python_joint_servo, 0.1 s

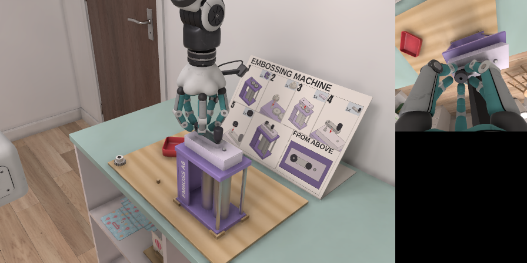R joints 1 35 107 0 38 165, 574 -8 247, 0 0 -100, -97 -23 0, 35, tips 0 -26 147, 24 -8 147, 15 21 146, -15 21 147, -25 -8 147. Torso joints 858. Base. Camera 74 -512 653, 60 61 -52, 72 -69 1
arm.servo_j([0.019, 0.603, 1.874, 0.007, 0.663, 2.886])
arm.gripper.move(0.035)
arm.move_thumb(0.000, -0.026, 0.147)
arm.move_index(0.024, -0.008, 0.147)
arm.move_middle(0.015, 0.021, 0.146)
arm.move_ring(-0.015, 0.021, 0.147)
arm.move_little(-0.025, -0.008, 0.147)
torso.move(0.858)
base.move(0.000, 0.000, 0.000)

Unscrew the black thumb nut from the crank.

arm.servo_j([0.019, 0.604, 1.874, 0.007, 0.662, 2.886])
arm.gripper.move(0.033)
arm.move_thumb(0.000, -0.023, 0.147)
arm.move_index(0.022, -0.007, 0.147)
arm.move_middle(0.015, 0.020, 0.146)
arm.move_ring(-0.014, 0.019, 0.147)
arm.move_little(-0.023, -0.008, 0.147)
